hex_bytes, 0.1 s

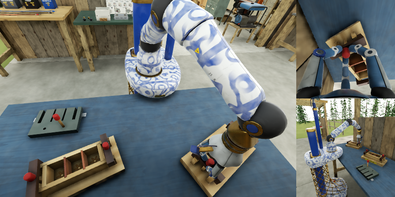R 227 458 152, -1 100 0, 43 0 90, 22, tips 0 -19 146, 17 9 146, -18 10 146. Base. Camera 570, 3 72 69, 100 -4 0

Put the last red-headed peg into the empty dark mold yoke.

8008007B4800800800C748007BA7FD8328217FD7D68177FF800800800
